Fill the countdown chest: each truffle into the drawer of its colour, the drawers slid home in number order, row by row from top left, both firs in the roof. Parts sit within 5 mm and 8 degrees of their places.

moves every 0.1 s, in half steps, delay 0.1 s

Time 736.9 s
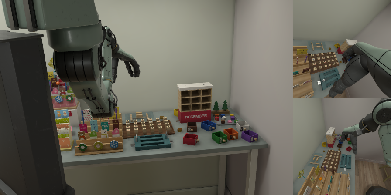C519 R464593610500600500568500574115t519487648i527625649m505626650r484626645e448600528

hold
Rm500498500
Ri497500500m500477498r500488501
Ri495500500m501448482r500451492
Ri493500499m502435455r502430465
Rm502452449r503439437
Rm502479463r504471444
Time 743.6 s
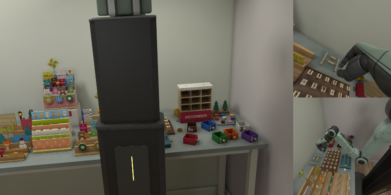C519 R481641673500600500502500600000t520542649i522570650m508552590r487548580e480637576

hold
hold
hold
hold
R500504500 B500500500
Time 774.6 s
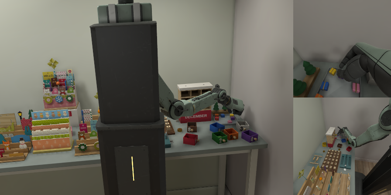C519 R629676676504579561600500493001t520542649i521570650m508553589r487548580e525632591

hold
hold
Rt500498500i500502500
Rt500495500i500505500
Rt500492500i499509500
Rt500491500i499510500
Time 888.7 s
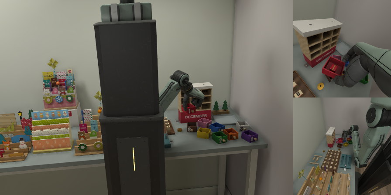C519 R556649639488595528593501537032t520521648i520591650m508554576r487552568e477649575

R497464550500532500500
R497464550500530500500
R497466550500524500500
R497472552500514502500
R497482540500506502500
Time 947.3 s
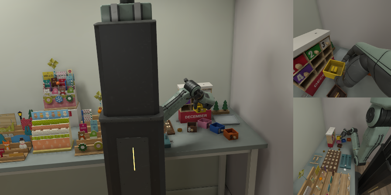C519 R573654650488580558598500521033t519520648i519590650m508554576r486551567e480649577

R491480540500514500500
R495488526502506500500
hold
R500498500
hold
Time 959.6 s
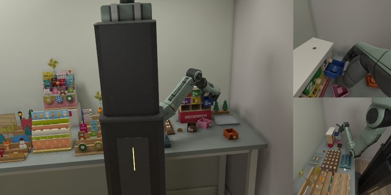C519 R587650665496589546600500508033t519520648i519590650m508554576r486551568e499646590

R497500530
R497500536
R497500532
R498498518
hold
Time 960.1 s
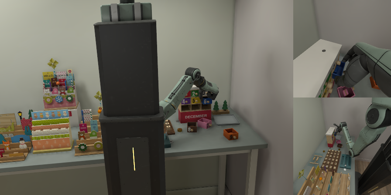C519 R587650672496589546600500508033t519520648i519590650m508554576r486551568e501645593

hold
hold
Rt501510499i501490499
Rt500503500i500497500
Rt500499500i500501500
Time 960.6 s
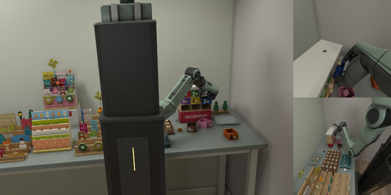C519 R587650673496589546600500508033t519520648i519591650m508554576r486551568e501645594

R500500500
Rt500499500i500501500
Rt500499500
Rt500497500i500503500
Rt500494500i500507500m500499504r500499503
Rt501495500i501506500m500499508r500498507
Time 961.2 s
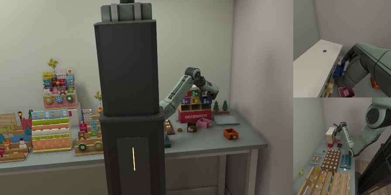C519 R587650673496589546600500508037t519518648i519593650m508554576r486551568e501645594

Rt501497500m500498509r500497508
R500500496m500500507r500498508
R501500478m500500505r500499505
R505500460m500501504r500500503
R513502454r500500502
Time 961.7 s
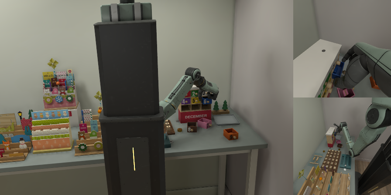C519 R587650671496589546600500508044t520513648i520599650m508552587r487548578e501645593

R521506457
R535512473
R544514491
R540512503t500501500
R528508511
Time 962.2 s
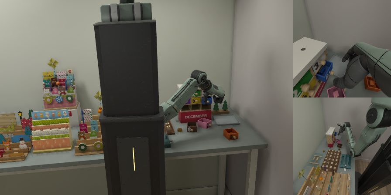C519 R594652662496589546600500508044t520513648i520599650m508553589r487548580e502645590

R512506512
R502500512
R498498516
R496498518
R498500518
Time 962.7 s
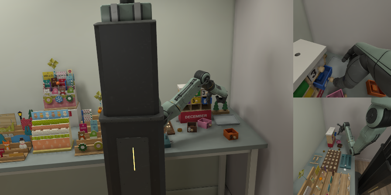C519 R598653665496589546600500508043t520513648i520599650m508553589r487548580e505644592

R498500516
R498498516
R498498516
R498500514
R498500512
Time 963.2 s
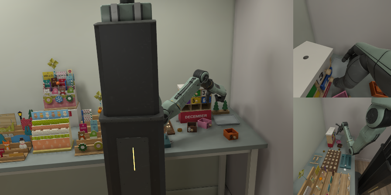C519 R598653670496589546600500508043t520513648i520599650m508553589r487548580e506644595

hold
hold
R500500500
hold
hold
R500500496
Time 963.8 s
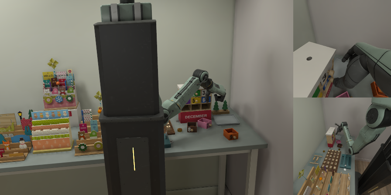C519 R598653672496589546600500508043t519513648i520599650m508553589r487548580e507643595

R500500490
R499500478
R499504470500498500500
R493516468500492500500
R487526472498484500500
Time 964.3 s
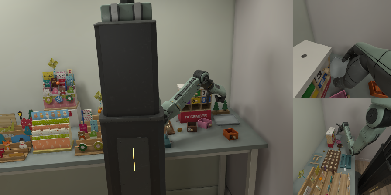C519 R598654667496589546600500508043t520513648i520599650m508553589r487548580e505644593

R483530478498474500500
R484530482498466500500
R484532484498464500500
R484530484498464500500
R484530484498464500500
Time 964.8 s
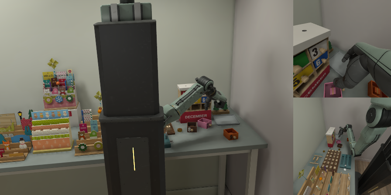C519 R593662661485590542594500534043t520513648i520599650m508553589r487548580e503646588

R484530486500464500500
R484528488500464498500
R486528488498466498500
R484528486498472500500
R484526486500480500500
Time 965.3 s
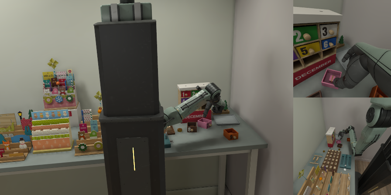C519 R588670657473590533577500564043t520513648i520599650m508553589r487548580e506645586

R490516492500490500500
R496506498
hold
hold
R500520500
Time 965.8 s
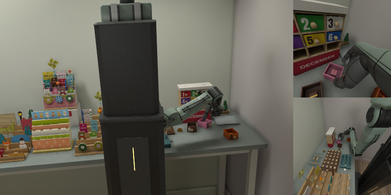C519 R585674655470591530571500571043t520513648i520599650m508553589r487548580e506645585

R500538500
R498540500
R500532500
R500518500
hold
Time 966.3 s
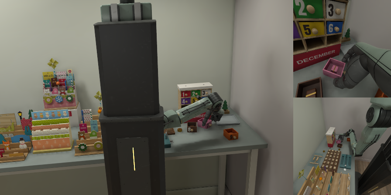C519 R585683655470590530571500571043t520513648i520599650m508553589r487548580e504646585

hold
Rt500502500i500499500
Rt500505500i500495500
Rt500505500
Rt500505500i500495500
Rt500504500i500495500
Rt500504500i500495500
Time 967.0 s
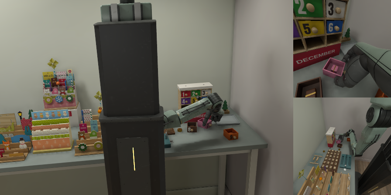C519 R585683655470591530571500571035t520519648i520594650m508553589r487548580e504646585

Rt500499500i500499500
Rt500504500i500496500m500500499r500500499
Rt501509499i501491499m500499496r500500497
Rt501513498i501488498r500500496
Ri501488498m500500496
Rt500514498i501486498m500500496r500500496
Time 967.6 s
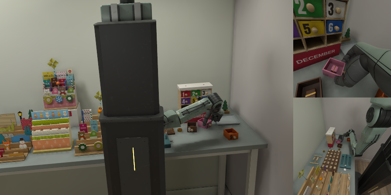C519 R585683655470591530571500571032t520521648i520591650m508552586r487548577e504646585

R500498500m500500496
R498484500502500502500m500500496r500500497
R494466498502502504500t501514498m500500496r500501497
R482458498502506502500
R468462497502512502500i502487498m500500497r500501497
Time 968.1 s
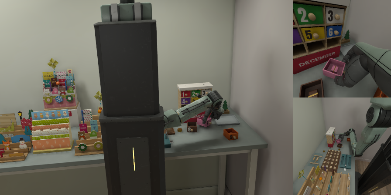C519 R584678655469590532572500570032t519521648i519591650m508552580r487549572e504646585

R460468497500522502500
R458474499500528500500m500501498r500501497
R458478499500530500500
R458480497500532500500
R458480497500534500500m500501499r500502499
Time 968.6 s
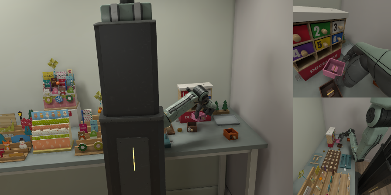C519 R574670655478590538586500550032t519521648i519591650m508553577r486550568e490648581

R456482499500534502500
R456482499500532502500
R456482499500532500500
R458482501500530500500
R462484505500524500500
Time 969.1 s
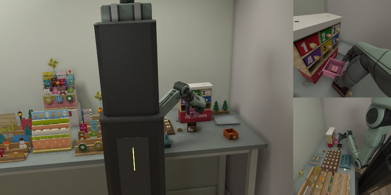C519 R562664654491590543598500520033t519521648i519591650m508554576r486552567e475649574

R468486511500516500500
R474488515500510500500
R484494510
hold
hold
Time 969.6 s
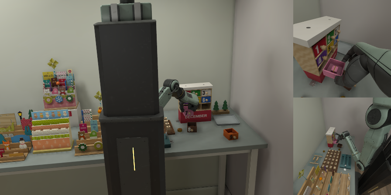C519 R555661657497590544600499508033t519521648i519591650m508554576r486552567e472649570

hold
R500500502502498502500
R500500504
R500500512502500500500
R498500520
R499498522
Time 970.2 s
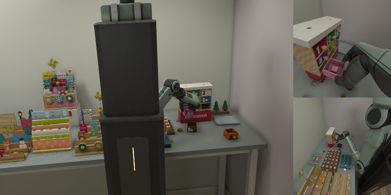C519 R555662658496589545600500509033t519521648i519591650m508554576r486552567e473649570

R498498520
R498500510
hold
hold
R498500516
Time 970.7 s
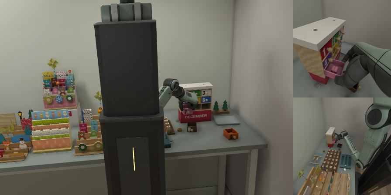C519 R555661662496589545600500509033t519521648i519591650m508554576r486552567e475649572

R497500532
R497500536
R497502530
R498500516
R498498506502500502500
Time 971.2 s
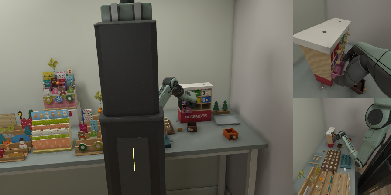C519 R554662669496589545600500509033t519521648i519591650m508554576r486552567e478649575

R500500500
R500500498500500500500
R500500500t501510499i501490499
Rt500503500i500497500
R500500500t500499500i500501500
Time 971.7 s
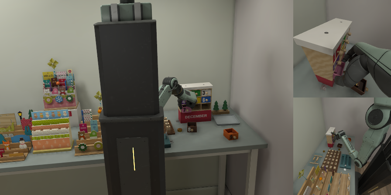C519 R554662670495589546600501509033t519521648i519591650m508554576r486552567e479649576

hold
Rt500499500i500501500
hold
Rt500497500i500503500
Rt500494500i500506500m500499504r500498503
Rm500499507r500497507
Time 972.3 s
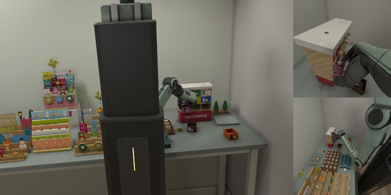C519 R554662670495589546600501509038t519517649i519594650m508554576r486552567e479649576

Rt501497500m500500507r500497509
Rm500500507r500498508
Rm500500506r500499505
R500500496m500499506r500500503
R501500478r500500502
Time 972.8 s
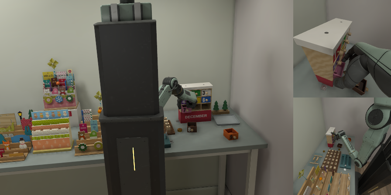C519 R554662670495589546600501509044t520513649i519599650m508553587r487548578e479649576

R505500460
R513502454
R521506457
R535512475
R546516491
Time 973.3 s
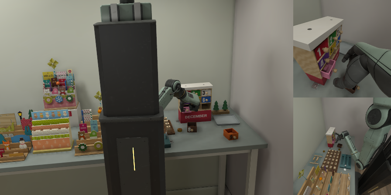C519 R558663659495589546600501509043t520513649i519599650m508552590r487548580e475649572

R540516503
R528510511
R514504512
R502500512
R498498514
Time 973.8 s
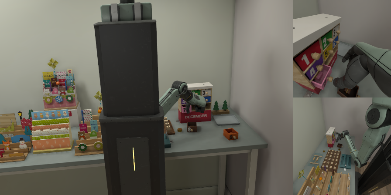C519 R566666661495589546600501509043t520513649i519599650m508552590r487548580e479649576

R498498518
R498498518
R498498518
R498498518
R496498518
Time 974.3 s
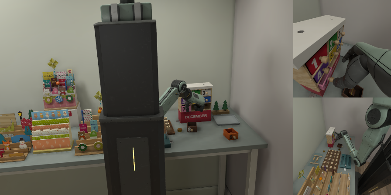C519 R566665666495589546600501509043t520513649i519599650m508552590r487548580e481649578

R496500516
R498500512
hold
hold
hold
R502500496
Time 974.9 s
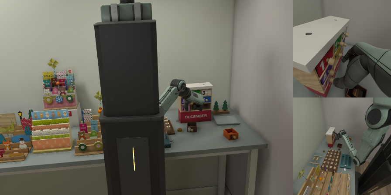C519 R565665669495589546600501509043t519513649i519599650m508552590r487548580e482649579

R502500490
R501502476
R499504460500502500500
R491512446494508506500
R485522438488514512500
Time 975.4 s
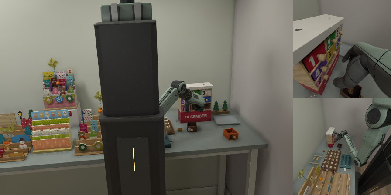C519 R565666662495589545600501508043t519513649i519599650m508552590r487548580e480649577

R480530434486518514500
R478534435484522516500
R481530438486520516500
R485524450490514512500
R489514472494506506500
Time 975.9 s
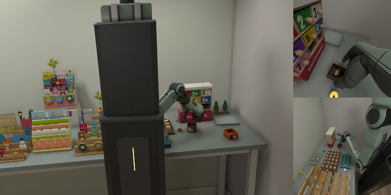C519 R559674644490593536598515489043t519513649i519599650m508552590r487548580e474649572

R496504492
hold
hold
R500520500
R500540498
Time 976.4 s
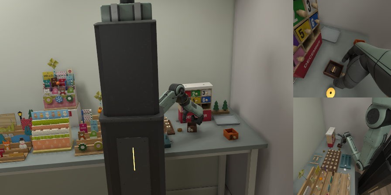C519 R559675642489593535598516488043t519513649i519599650m508552590r487548580e472649571

R500542498498502500500
R500532500
R500518500500500500500
hold
hold
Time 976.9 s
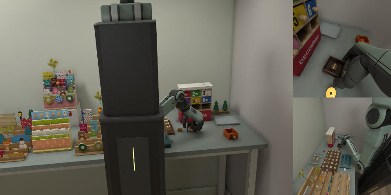C519 R559684642488593534598517487043t519513649i519599650m508552590r487548580e470649569

hold
Rt500504500i500497500
Rt500506500i500495500
hold
Rt500504500i500495500
Rt500504500i500495500
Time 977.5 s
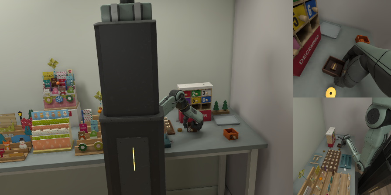C519 R559684642489593534598517487036t520518649i519594650m508552590r487548580e470649569

Rt500499500i500498500
Rt501504500i501495500m500500499
Rt501509499i502491499m500500496r500500497
Rt501514498i502487498r500500496
Ri501488498m500500496
Rt500514498i501486498m500500496r500500496
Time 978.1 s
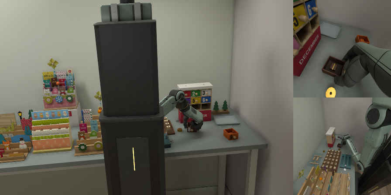C519 R559684642489593534598517487033t520520649i520591650m508553586r487548576e470649569

Rm500500496
R500490500502500500500m500500496r500500497
R502472502506500498500m500500496r500501497
R512452512506496498500
R531436529504486500500m500500497r500501497
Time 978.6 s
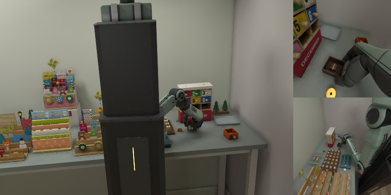C519 R559680642489593536598516488033t519520648i519591650m508553580r487549572e470649569

R545434545500478500500m500501497r500501497
R553442555500474500500
R547454555500478500500
R531466549500486500500m500501499r500502499
R515480534500492500500
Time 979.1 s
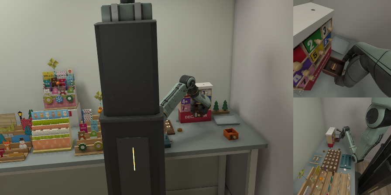C519 R571664655482592534598516507033t519520648i519591650m508554576r487550568e488649583

R504492514
hold
hold
R500500502500502498500
R500500504500504498500
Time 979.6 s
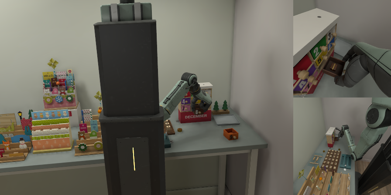C519 R572663658482592534598516509034t519520648i519591650m508554576r487552568e492648586

R500500510
R498500516
R498500520
R498500518
R498498510
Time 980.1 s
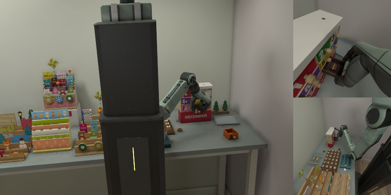C519 R572663662483592534599515508034t519520648i519591650m508554576r487552568e493648588

hold
R500500500
Rt502513499
R500500502
R498500516
R497500530
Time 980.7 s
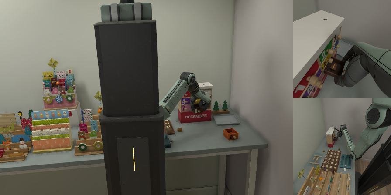C519 R572663663483592534599515508034t520520649i519591650m508554576r487552568e494647588

R497500536
R497500534
R498500520
hold
hold
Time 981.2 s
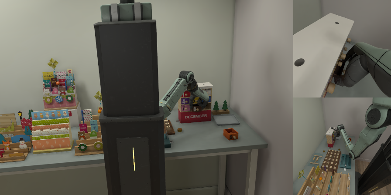C519 R571663671483593534599515508034t520520649i519591650m508554576r487552568e496646592

Rt501510499i501490499
Rt500503500i500497500
Rt500499500i500501500
hold
Rt500499500i500501500
Rt500499500
Rt500497500i500503500
Rt500494500i500506500m500499504r500499503
Ri500506500m500498508r500499506
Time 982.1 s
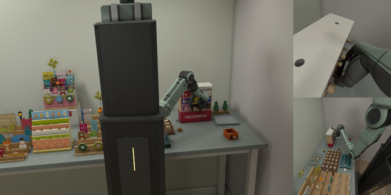C519 R571663671483592534599515508039t520516649i519595650m508554576r487552568e496646592

Rt500497500m500498509r500499506
Rm500499508r500499507
Rm500500506r500499505
R500500496r500498505
R502500480
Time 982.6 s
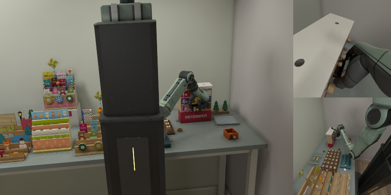C519 R571663671483592534599515508044t520512649i519599650m508552588r487550577e496646592

R501500462
R495500452m500500501r500500501
R485500456
R469500469
R458500485
